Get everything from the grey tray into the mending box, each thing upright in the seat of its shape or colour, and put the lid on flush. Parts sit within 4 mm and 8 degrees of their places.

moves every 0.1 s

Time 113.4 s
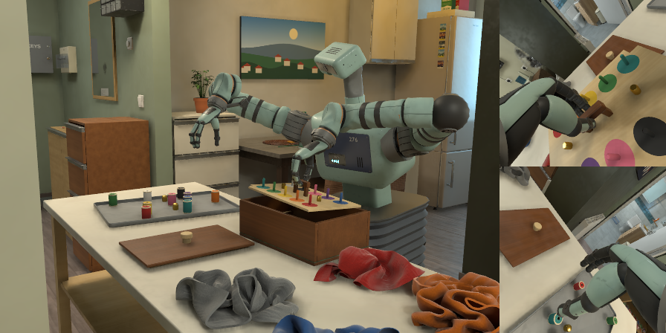C510 R470551632500600500428500430067t513500605i518579605m503579605e478518722 L537569576491600498580508560007t511471604i518451605m503450605e623521551

hold
Li499508497
hold
L502499500
hold
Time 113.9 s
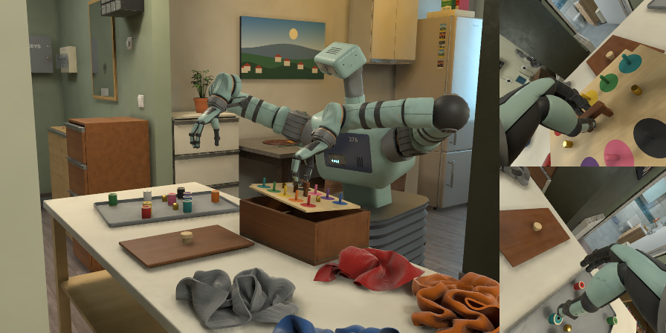C510 R470551632500600500428500430067t513500605i518579605m503579605e478518722 L537569576491600498580508560007t511471604i519452605m503450605e624521551

L501498500
hold
Lt503486495
hold
L501498501500498500500
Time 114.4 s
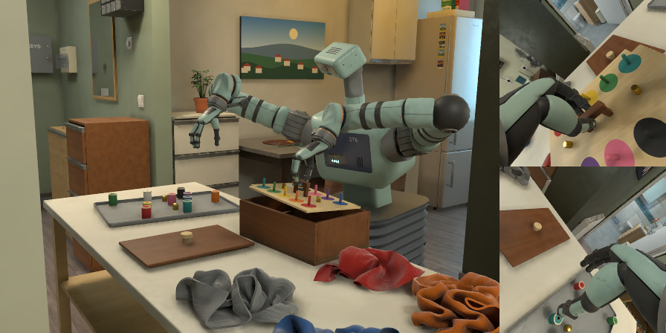C510 R470551632500600500428500430067t513500605i518579605m503579605e478518722 L537569576491600498580508560007t512471604i519452605m503450605e624521551

L501498501500497500500
L501498501500496500500
L501498501501495500500
L501498501500495500500
L501498501500496501500
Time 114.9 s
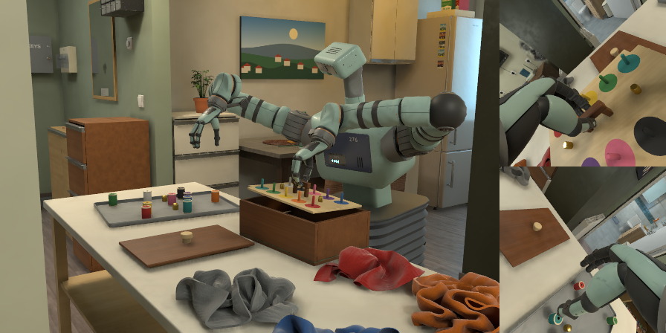C510 R470551632500600500428500430067t513500605i518579605m503579605e478518722 L537569576492600498575508566007t512471604i519451605m503450605e621520551

hold
hold
hold
hold
hold
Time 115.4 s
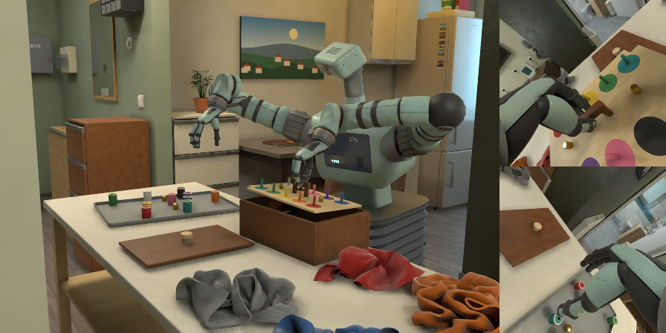C510 R470551632500600500428500430067t513500605i518579605m503579605e478518722 L537569576491600498574508567007t512471604i519451605m503450605e621520552

L501500501500501499500
L501502501499502499500
L501503500
L502504500
L502504501
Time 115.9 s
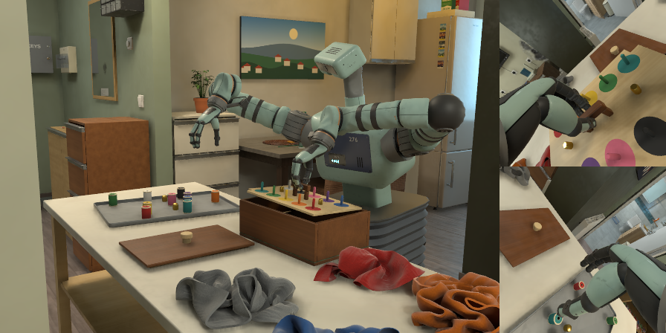C510 R470551632500600500428500430067t513500605i518579605m503579605e478518722 L537572576492600497575508566007t512471604i519451605m503450605e621521551

L502503501
L503501501
L504500501
hold
hold
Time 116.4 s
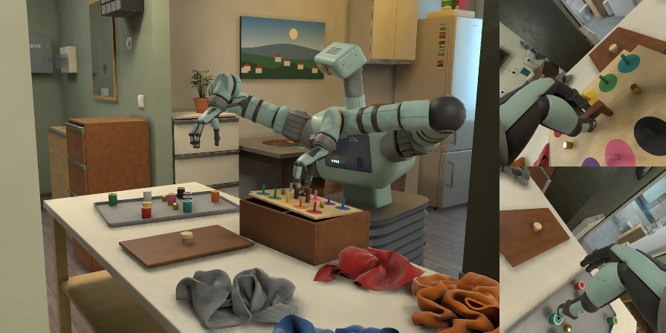C510 R470551632500600500428500430067t513500605i518579605m503579605e478518722 L538573576492600497575508566007t512471604i519451605m503450605e621522551

Lt504486495i498509497
hold
L501499500
L502499500
L503499501
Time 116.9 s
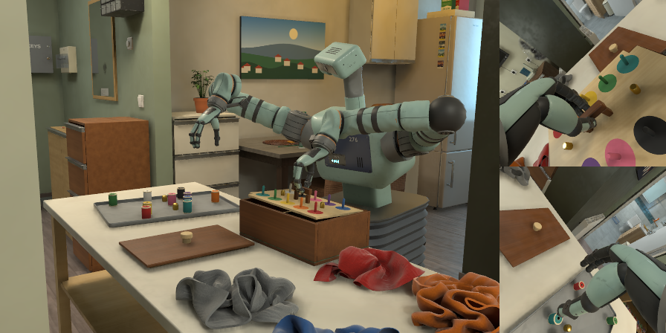C510 R470551632500600500428500430067t513500605i518579605m503579605e478518722 L538574576492600497575508566007t513471604i517451606m503450605e622522551

L503499501
L503499501
L502500501
L501501501
L501502501500500499500
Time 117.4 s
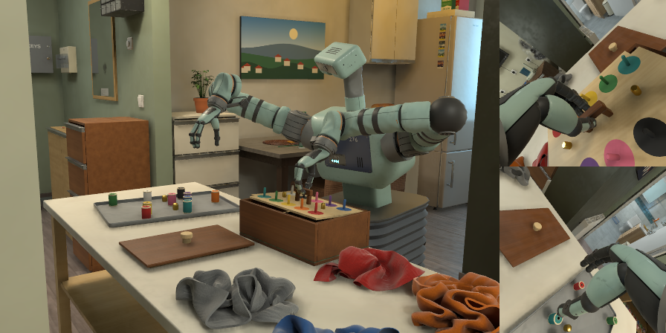C510 R470551632500600500428500430067t513500605i518579605m503579605e478518722 L539575576492600497575508566007t513471604i517451606m503450605e622522551

L501502501
L501502501500500499500
L500503501500500498500
L500503501500500498500
L501502500500500498500
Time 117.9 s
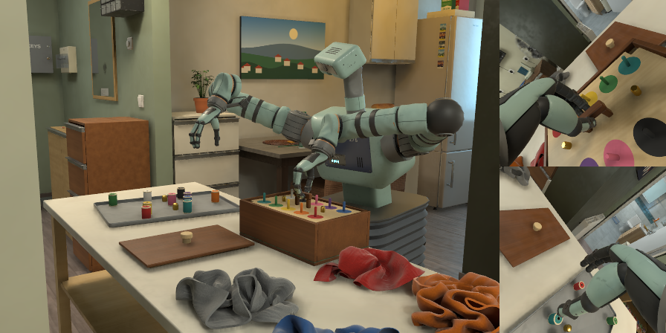C510 R470551632500600500428500430067t513500605i518579605m503579605e478518722 L539577576495600497575505565007t513470604i517451606m503449605e620523551

L501501500
Lt502487495
hold
hold
L501499501501500501500
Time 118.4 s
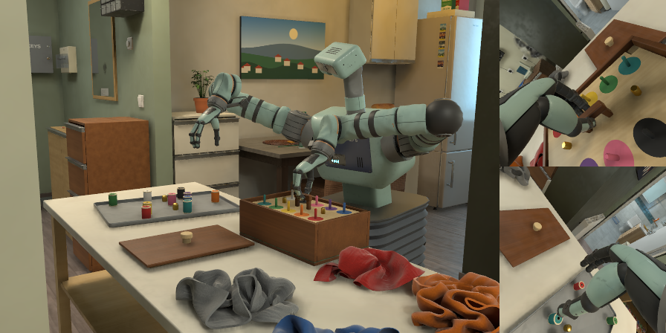C510 R470551632500600500428500430067t513500605i518579605m503579605e478518722 L538578576496600498576505565007t512470604i517451606m503450605e620524551

L501501501
L502502500501500501500
L502503500501500502500
L501506500501500501500
L501510501500500499500
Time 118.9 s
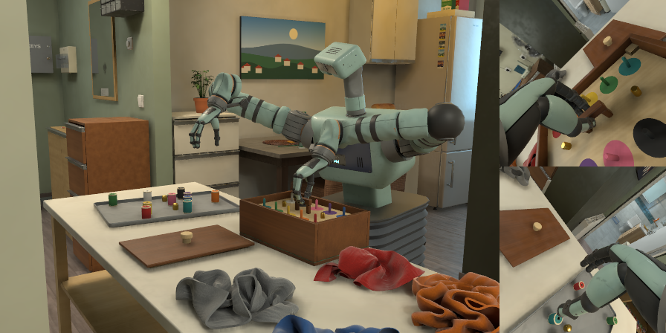C510 R470551632500600500428500430067t513500605i518579605m503579605e478518722 L538582576495600500576504565007t512470604i517451606m503449605e620526550

L500512501
L500512501500500499500
L501511501
L501509500
L501506500
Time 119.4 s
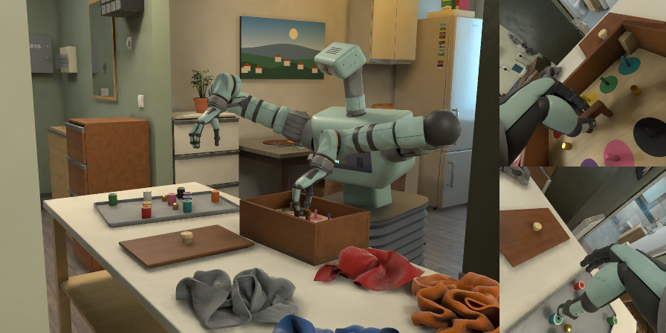C510 R470551632500600500428500430067t513500605i518579605m503579605e478518722 L538589576496600499576503565007t512470604i517451606m503450605e618530549

L501503501
hold
L501499501
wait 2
Lt502490497i500507498m500504499
Lt501497499i500503499m500501499
Lt500501500i500499500m500499500
Lt500501500i500499500m500499500
Lt500502500i500498500m500498500
Lt500502500i500498500m500497500
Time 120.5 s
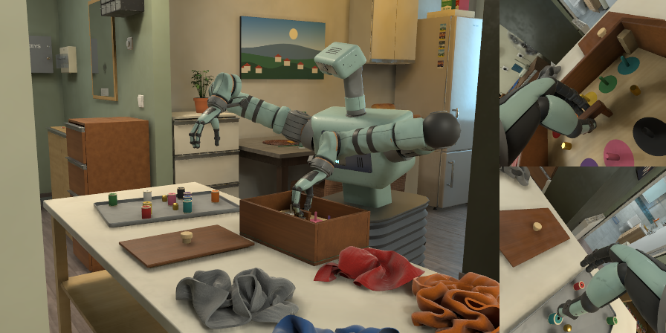C510 R470551632500600500428500430067t513500605i518579605m503579605e478518722 L538589576496600499576504565012t512473604i518449606m503447605e618531549

Lt500505500i500494500m500495500
Lt501504500m500497500
Li500497499
hold
Lt500501500
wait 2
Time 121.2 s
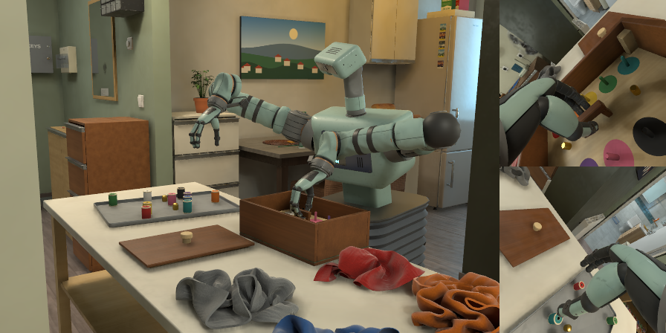C510 R470551632500600500428500430067t513500605i518579605m503579605e478518722 L538590576496600499576503565020t512477604i518444605m503444605e618531549

R498504503t500502500i500497500m500497500 L502490499
R493512507t500507500i500491500m500492500 L504481496500499500500
R488522512t500511500i500488500m500488500 L510472489500497500500
R484531515t500510500i500495500m500493500 L517465482500496500500
R482536517t500503500i500495500m500495500 L522465476500495499500
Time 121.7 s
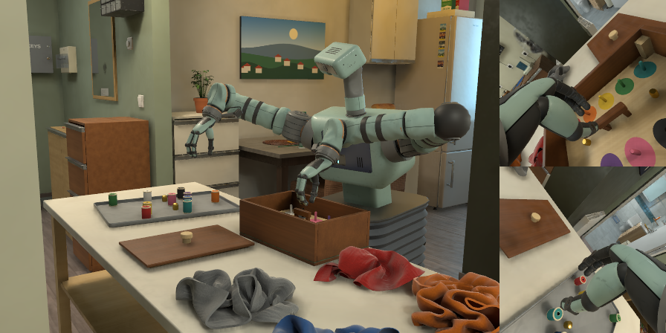C510 R464561636500600500429500430047t513509605i518569605m503569605e478522728 L542578571496600499573504568020t512477604i518444605m503444605e626525550

R482539517t500503500m500497500 L524468472500495499500
R482541516m500499500 L526471469500495499500
R483542515t500509499i500494499m500497499 L527473468500494499500
R485541513t500499500i500499500m500499500 L527475467500493499500
R489538511t500499500i500501500 L528475467500493499500
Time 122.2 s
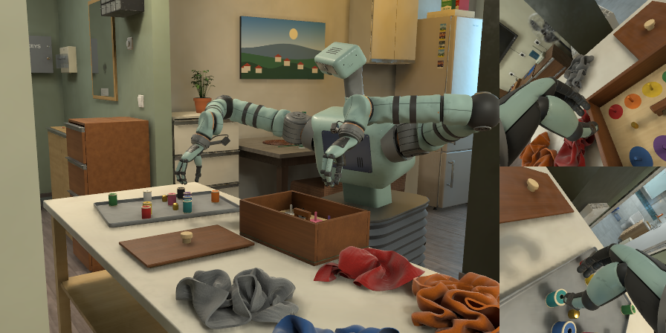C510 R455584644500600500429500430037t513515604i518564605m503566605e479529735 L556563554497600499566502575020t512477604i518444605m503444605e646520553

R493528507500500500500e498507498 L528477467500494499500
R497518504e498504497 L529478467500494499500
R500508502e499501497 L529479466500493499500
Re499500497 L529480466500493499500
R501498500 L528481466500494499500
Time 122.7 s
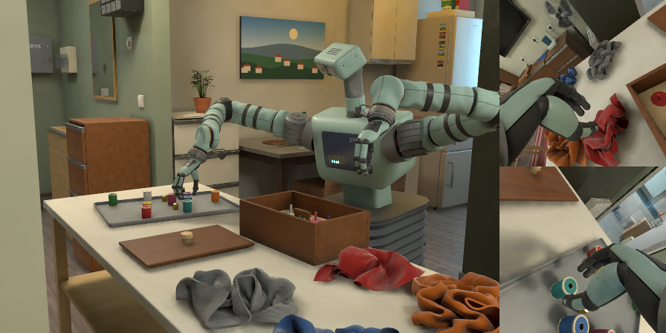C510 R452594647500600500429500430041t513512605i518566605m503566605e479531735 L571552534499600500556501583020t512477604i518444605m503444605e659519558

L527482468500494499500
L522486476500495499500
L515490484499497499500
L507494492499498500500
hold
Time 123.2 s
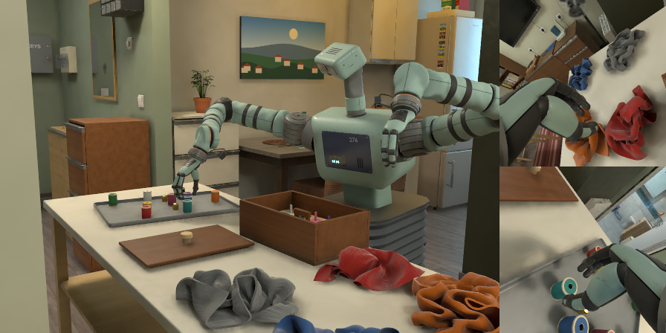C510 R452594646500600500429500430041t513512605i518566605m503566605e479531735 L581546522500600500550500587020t512477604i518444605m503444605e664520560

hold
hold
hold
R501503500
R501508500
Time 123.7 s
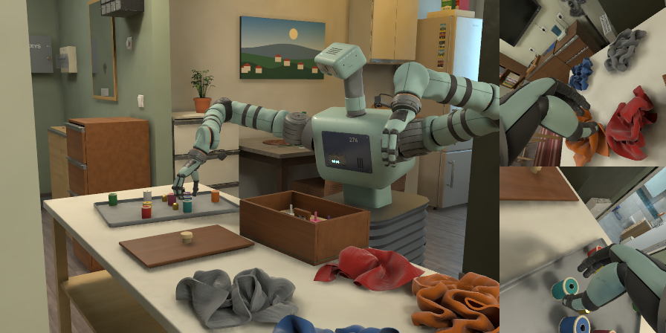C510 R453595646500600500429500430041t513512605i518566605m503566605e479531735 L581546522500600500549500587020t512477604i518444605m503444605e664520560

R501511501
R501512501t500503500i500498500m500497500
R501511501t500505500i500495500m500495500
R501507501m500495500
R501503501t500505500i500496500m500495500
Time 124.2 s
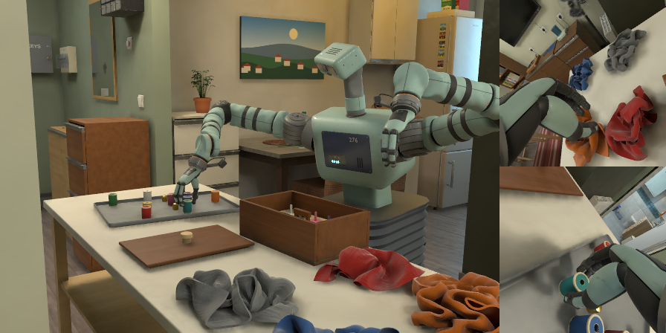C510 R453601646500600500429500430032t513516605i518562605m503561605e478533734 L581546522500600500549500587020t512477604i518444605m503444605e664520560

Rt500505500i500496500m500495500
Ri500496500m500495500
R500498500t500505500i500496500m500495500
Rt499500500i500496500m500499500
Ri500496500
